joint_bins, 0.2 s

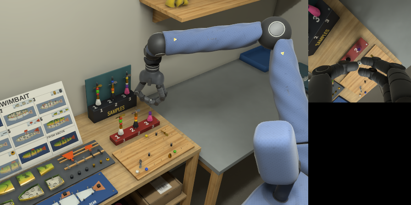R joints 141 14 -129 92 -66 48 -61, 780 -55 1042, 0 0 -100, -74 -67 0, 1, tips 0 -14 158, 15 12 160, -15 7 158. Torso joints 441. Base. Camera -211 671 1937, 65 -49 -59, -57 -82 5

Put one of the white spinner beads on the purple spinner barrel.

126 128 126 124 127 128 123 0 128 128 128 128 128 128 128 128 128 128 128 128 128
